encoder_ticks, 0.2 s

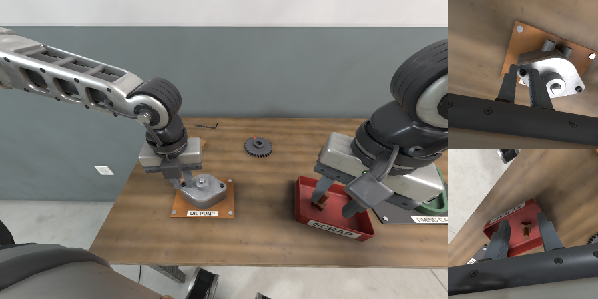R joints 116 40 -100 129 -71 83 -78, 306 -113 951, 0 0 -100, 26 96 0, 40. L joints 122 56 -122 139 -82 74 101, 291 192 889, 0 0 -100, 41 -91 0, 19. Torso joints 334. Base. Head 19 44. Camera 118 26 1211, 68 23 -70, 32 -95 0
3365,2503,906,3518,1244,2991,1155,40,3432,2683,662,3630,1115,2888,3201,19,334,0,0,2048,2260,2549

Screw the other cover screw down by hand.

3365,2503,906,3519,1244,2991,1155,40,3441,2680,654,3631,1116,2883,3536,19,334,0,0,2048,2260,2549
